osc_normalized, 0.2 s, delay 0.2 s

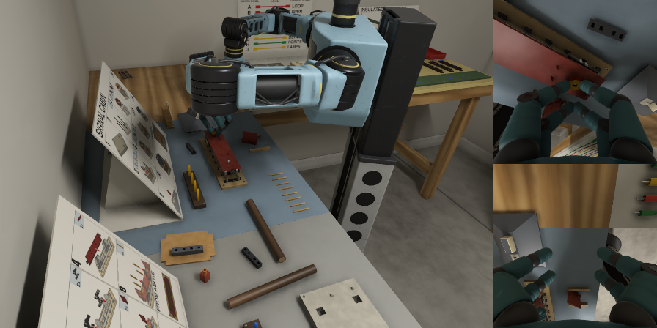R 364 -178 100, 0 0 -100, -89 -46 0, 57, tips 19 -37 119, 19 36 119, -19 36 119, -19 -36 119. L 375 37 67, -14 -19 -97, 83 -56 -1, 12, tips 19 14 130, 19 -14 130, -19 -7 130, -19 4 130. Base. Camera 192 947 588, 8 -81 -58, -99 -13 4

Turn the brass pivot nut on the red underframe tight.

[0.000, 0.000, 0.000, 0.000, 0.000, 0.000, -0.01, 0.000, 0.000, 0.000, 0.000, 0.000, 0.000, 0.000, 0.000, 0.000, 0.000, 0.000, 0.000, -0.005, 0.046, 0.000, -0.003, 0.005, -0.628, 1.00, 0.000, 0.000, 0.000, 0.000, 0.000, 0.000, 0.000, 0.000, 0.000, 0.000, 0.000, 0.000, 0.000, 0.000, 0.000]
